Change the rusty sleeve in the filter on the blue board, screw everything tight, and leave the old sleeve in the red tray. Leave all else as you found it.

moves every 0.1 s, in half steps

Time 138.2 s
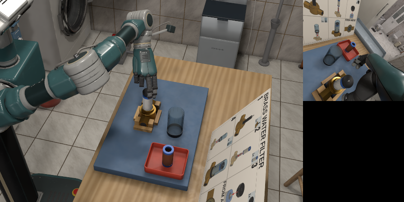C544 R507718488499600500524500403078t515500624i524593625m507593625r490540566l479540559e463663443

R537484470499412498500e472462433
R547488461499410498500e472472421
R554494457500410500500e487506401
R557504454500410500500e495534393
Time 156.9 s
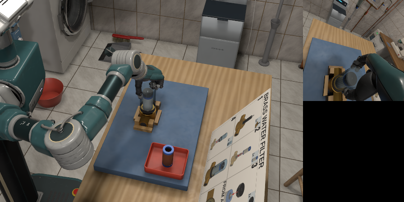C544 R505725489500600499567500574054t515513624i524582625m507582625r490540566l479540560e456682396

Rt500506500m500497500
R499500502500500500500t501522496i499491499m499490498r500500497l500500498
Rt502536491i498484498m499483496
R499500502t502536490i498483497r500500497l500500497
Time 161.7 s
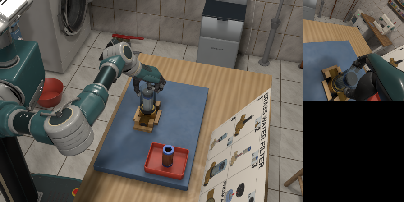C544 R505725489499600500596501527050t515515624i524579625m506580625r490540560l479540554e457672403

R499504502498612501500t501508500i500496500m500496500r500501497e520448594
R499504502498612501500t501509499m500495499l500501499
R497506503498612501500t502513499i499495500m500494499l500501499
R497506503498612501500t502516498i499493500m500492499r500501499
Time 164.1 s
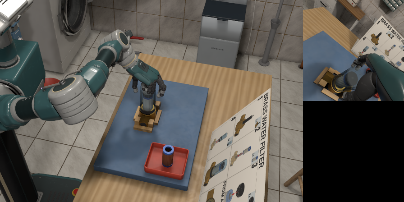C544 R505725489500600499599500488068t515505624i523588625m507588625r490540564l478539558e458664414

R498500501502392499500r500500502
R498500501502398499500t500505500i500495500m500495500l500500501
R501500502501404502500t500510500i500490500
R503500503502412501500t500510500i500494500m500495500
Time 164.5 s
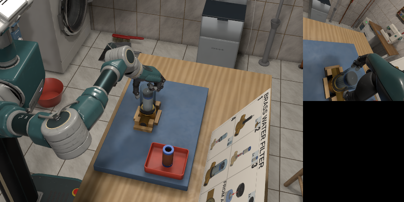C544 R504725489500600499581501559059t515509624i523583625m507584625r490540566l478539559e455676398

R501500504502444499500t500504500i500495500m500495500
Rt500499500i501500500m500498500
R499498502t500514498i500493499m500494498r500500499l501500499
R499500502501500502500t502529494i499486498m499488497r500500497l501500497
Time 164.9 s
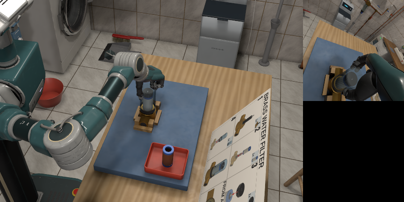C544 R505725489501600499564500577052t515513624i524580625m507580625r490540566l478539559e456681396

Rt503539489i498481496m499483495
Rt502533492i498484498m500486497r500500497
R501500502500506500500t501528494r500500497l501500498e496490501
R499500502500538500500t500523496i499487499m500489498l501501498e495470510
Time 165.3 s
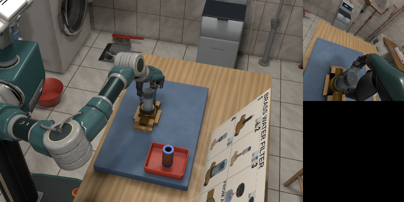C544 R505725489500600500565500576049t516515624i524579625m506579625r490540562l479539556e455680396

R499502502498572501500t500517497i499490499m500492499r500500497l500500498
R497502503498592501500t500513498i499493499m500494499l500500498
R499502502500600500500t501509499i499494499m500495499r500501497l500500498
R499504502500606500500t501506500i499496500m500497500l500501498e513444580
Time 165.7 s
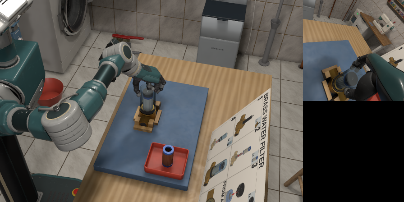C544 R505725489500600500596500527050t515514624i524579625m507580625r490540559l479540553e456669404

R499504502500610500500t501508500i499495500m500496500
R497504503498612501500t501513498i499493499m499494499r500501499l500501499
R496504501499612502500t502517498i499491499m499492499l500501499
R496506501499612502500r499501499e519488605
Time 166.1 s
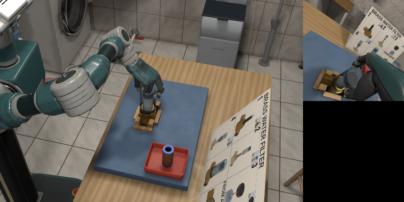C544 R505725489500600500587500450050t515514624i524579625m506580625r490542557l478541552e459661424

R496506501501612502500r499501499
R497504503501612502500i499492499e528532581
R497506503501612502500t501515498m500494499r500501499e538562566
R496506501501612502500e522538567
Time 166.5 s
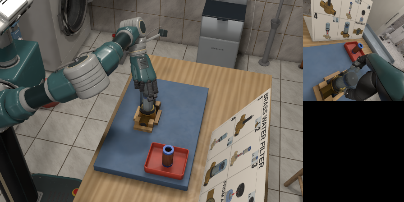C544 R505725489501600500524499403050t516514624i524579625m506579625r490543556l478541551e465666441

R494506502501612502500t501514498i499493499e498500571
R495504504501588502500t500507500i499497500m500497500e489486560
R497504503502546501500t500501500i500501500m500501500
Rt500499500i500501500
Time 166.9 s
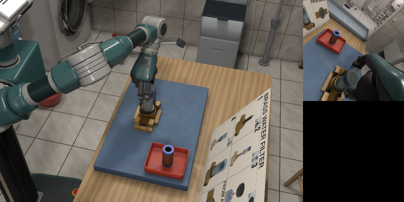C544 R505725489501600499465499406052t515513625i524579625m506580625r490543556l478541551e463665452

Rt500499500i500502500m500502500
R497502503501474502500t500498500i500502500m500502500e505506488
R497500503501432502500t500498500i500503500m500503500e511516459
R496498501501400502500t500493500i500507500m500507500r500498504l500499502e514520435
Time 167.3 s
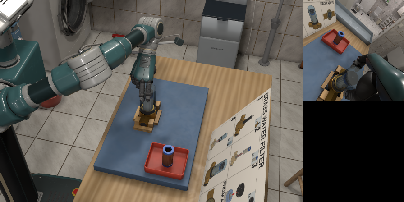C544 R505726489500600499485499401057t516511625i524582625m506582625r490543556l478541551e464666448

R498498501502390499500t500494500i500507500m500506500r500499503l501498505
R498498501502390499500i500504500r500497504l500499504e477460438
R498498501500390500500t500499500r500499505
R496496501499390498500l500500502e474478418
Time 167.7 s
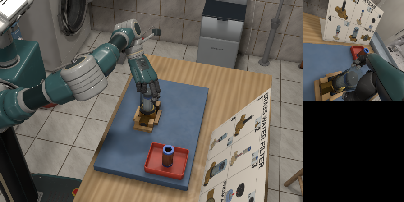C544 R505726489500600500561500420068t515505625i524588625m506588625r490540561l478540556e462662434

R498498501500390500500r500500504
R498498501500390500500
R500500500502390499500r500500502l500500502
R498500501502390499500
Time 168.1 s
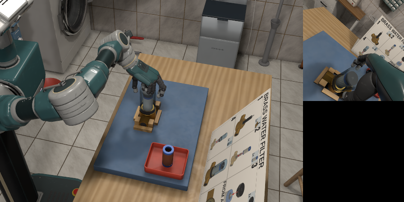C544 R505726489500600499599500488068t515505625i524588625m506588625r490540565l478540558e458665413

R498500501502392499500e482550410
R499498502502398499500t500504500i499495500m500495500l501499501
R501498502502404499500t500510500i499489500m500490500
R502500501502414499500t500508500i499496500m500496500
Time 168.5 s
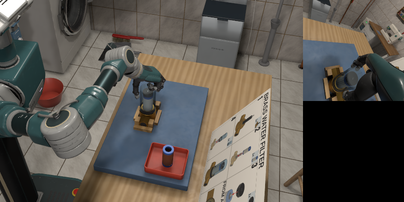C544 R504726489500600499581500559059t516509625i524583625m506584625r490540566l479539559e455675398

R502500501502444501500t499500500i500499500m500499500
Rt499498500
Rt500514498i500492499m500492498r500500499l500500499
Rt502531494i499484498m500484496r500500497l501500497
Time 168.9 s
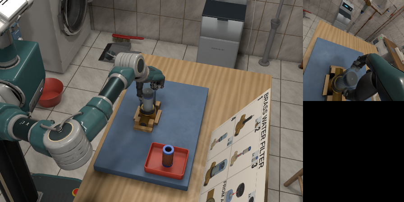C544 R505726489500600500564500577053t515513624i523581625m506581625r490540566l479539559e456680396

Rt500499500i501500500m500500501r500500501l500500501
R499500502500506500500t501513498i499494499m500494499r500501500l500501500
R497500503498538501500t503528494i499486498m499487497r500501498l500501499
R497502503498572501500t504541488i498480496m499481494r500500497
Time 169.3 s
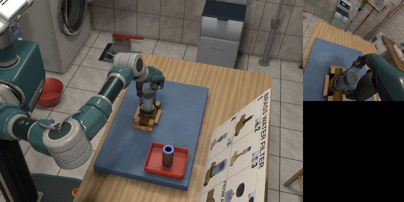C544 R505726489500600500572500570050t515514624i524580625m506580625r490541565l479540558e455678396

R495502504498594501500r500500497l501500498
R497502503500602500500t505540488i498478496m500480495r500500497l501501498
R497502503500604500500l501501498e513444580
R497504503498604501500r500500497l500500498
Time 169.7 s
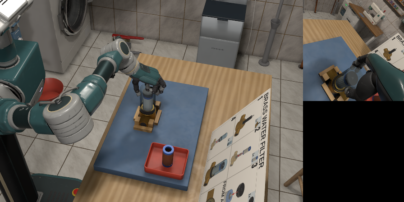C544 R505726489500600501600500507049t514516624i524579625m506579625r490541561l479541555e456666408

R497504505498604501500l500500498
R497504505498604501500m499480494r500501497l500500498
R497506503499606502500
R497506503499604502500r500501498l500501498e516496597
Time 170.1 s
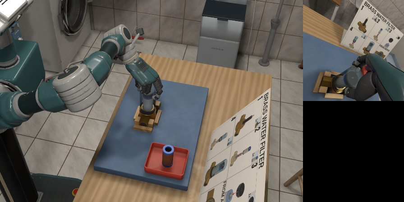C544 R505726489501600501578500438049t514515624i524579625m506579625r490541558l479541553e460661428

R497506505499594502500
R497506505499580502500r499501498e525534557
R499506502499568502500e534558536
R499506502501560502500t509540487r499501499
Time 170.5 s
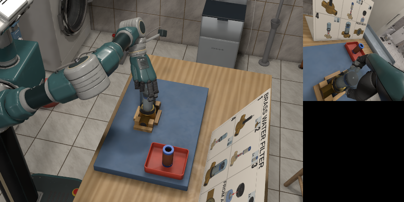C544 R505726489501600500530500405048t510515624i525578625m506580625r490542556l478542551e465666440

R497508503501554502500
R497508503501546502500e503506530
R497506503501530502500t513540487m499479494r500501500e499498523
hold
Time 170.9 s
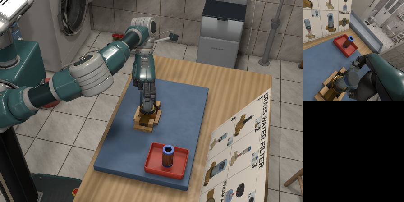C544 R506726489501600499501499400048t506516623i526577625m508581625r490543556l478542551e465667445

R492506502501506502500t519540488i495480496m498477494
hold
Rt516535490i496483496m498480495
R494506502501502504500t506515498i499493499m499492499
R494506502501498504500t498500500i501500500m500501500
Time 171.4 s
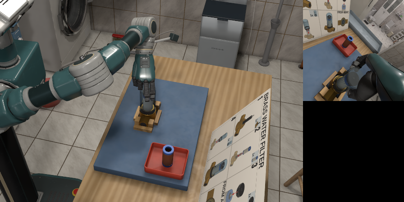C544 R506726489501600499500499400048t508516624i526577625m508581625r490543556l478542551e465667446

Rt498499500i500501500
R495504504502500501500t499499500i500502500m500502500
Rt499499499i500502500m500502500
Rt500496499i500504500m500504500
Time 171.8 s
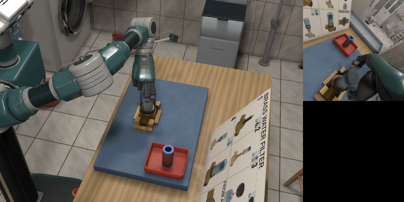C544 R505726489500600500501500400054t507513624i527580625m508584625r490543556l478542551e465668445

Rt504490500i498510500m499510500r500500503l500498504
Rt506487501i497516500m498514500r500497506l500499503
Rt506489501i498511500r500499504l501498506
Rt504495501i499504500m499504500r500498504l501499504
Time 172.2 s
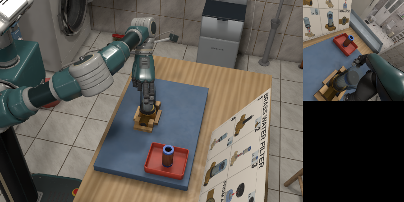C544 R505726490500600500501500400080t512501624i524595625m507597625r490541561l478540555e465668445

Rt503499500m500498500r500498503l501499504
Ri500499500m500496500r500498503
R498500499r500500502
Rl500500501
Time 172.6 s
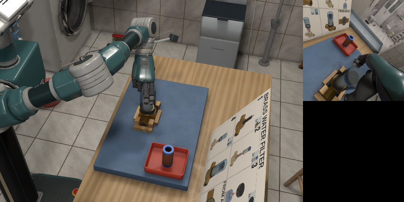C544 R505726490500600500501500400079t515500624i524594625m507594625r490539564l479539559e465668445

Rr500501501
Rr500500501
Rr500500501
hold
R496494501
R496480501
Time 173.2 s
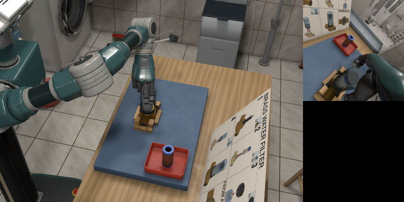C544 R505726489500600500501500400079t515500624i524594625m507594625r490540566l478539560e465668445

R498464501500494500500e488478503
R498448501500480500500
R494440500500466500500
R484434494500462500500
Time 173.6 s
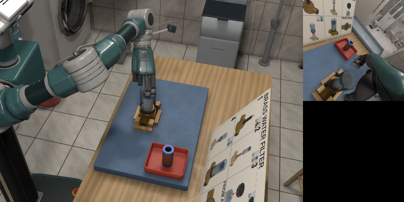C544 R505717489499600500514500401079t515500624i524594625m507594625r490540566l478539560e462662443

R467434487499462498500e466448462
R441440478499460498500e444426452
R422450469500460500500e421412446
R417462466498462501500e416422443
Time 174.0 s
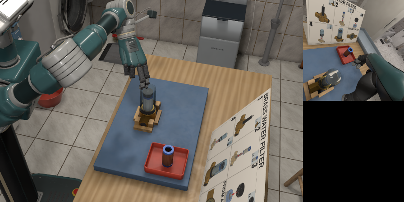C544 R494704485500600500542500409079t515500624i524594625m507594625r490540566l478539560e451647434

R424472470498462501500e434452440
R444484479501462502500e460480441
R465492487501468502500
R484496494
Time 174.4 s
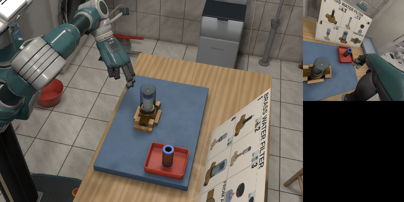C544 R482700480500600500564500423079t515500624i524594625m507594625r490540566l478539560e440640422

hold
R497500505500500500500
hold
hold
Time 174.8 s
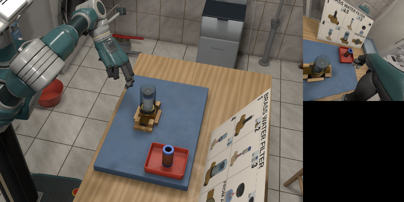C544 R482700480500600500566500424079t515500624i524594625m507594625r490540566l478539560e440640421

hold
hold
hold
hold
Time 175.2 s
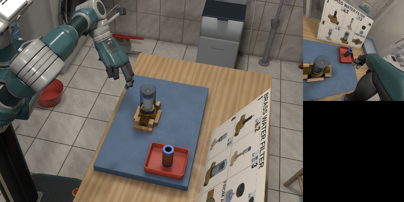C544 R482700479500600500565500424079t515500624i524594625m507594625r490540566l478539560e440640421

hold
hold
hold
hold
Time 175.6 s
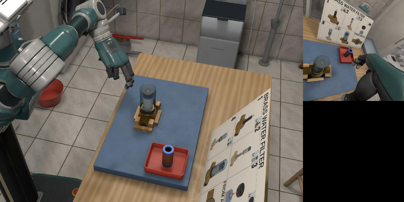C544 R482700479500600500565500424079t515500624i524594625m507594625r490540566l478539560e440640421

done
